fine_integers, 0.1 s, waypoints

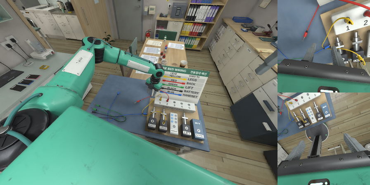R 437 -247 588, 0 0 -100, 0 -100 0, 110. L 568 123 161, -15 6 -99, -30 -95 -1, 44. Base. Head 24 52. Camera 124 30 743, 56 25 -79, 41 -91 0
43738,-24653,58773,-31403,5,39,11000,56787,12270,16144,-30625,4734,2498,4418,0,0,0,4199,9073

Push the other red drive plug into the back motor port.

43730,-24700,58771,-31409,4,28,11000,56998,16699,13786,-28284,8034,6558,4418,28,-27,5,4180,9073
